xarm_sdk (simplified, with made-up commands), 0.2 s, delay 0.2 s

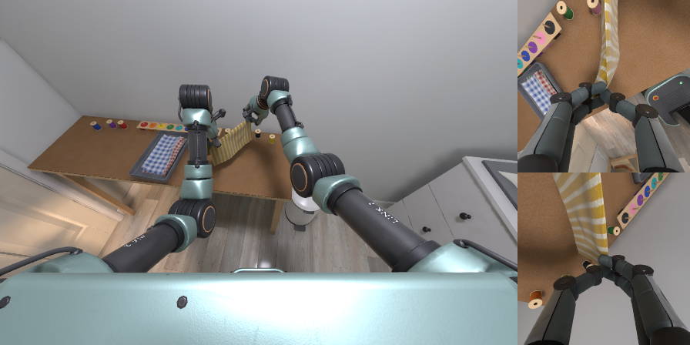R 745 39 207, 40 38 -83, 59 58 56, 0, tips 0 1 141, 12 0 144, -12 4 145. L 604 181 207, 23 6 -97, -69 -69 -21, 0, tips 0 4 142, 12 -5 144, -12 -5 144. Base. Head 0 56. Camera 126 0 710, 56 0 -83, 0 -100 0
right.set_servo_cartesian([745.0, 39.1, 207.0, 146.1, 0.5, 134.3])
right.set_gripper_position(0)
right.move_thumb(0.0, 1.4, 141.2)
right.move_index(11.5, 0.2, 143.6)
right.move_middle(-11.5, 4.2, 145.4)
left.set_servo_cartesian([603.5, 181.4, 207.3, -167.7, -6.8, -46.4])
left.set_gripper_position(0)
left.move_thumb(0.0, 4.1, 142.4)
left.move_index(11.5, -5.1, 144.5)
left.move_middle(-11.5, -4.7, 144.3)
base.move(0.0, 0.0, 0.0)
head.move(-0.1, 56.1)

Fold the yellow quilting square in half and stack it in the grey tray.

right.set_servo_cartesian([743.5, 37.4, 208.0, 146.1, 0.5, 134.3])
right.move_thumb(0.0, 14.9, 132.9)
right.move_index(11.5, -11.6, 137.5)
right.move_middle(-11.5, -10.1, 137.7)
left.set_servo_cartesian([602.3, 180.0, 208.1, -167.6, -6.8, -46.4])
left.move_thumb(0.0, -12.7, 132.5)
left.move_index(11.5, 8.3, 137.9)
left.move_middle(-11.5, 7.9, 138.1)
base.move(27.0, 7.7, 3.9)
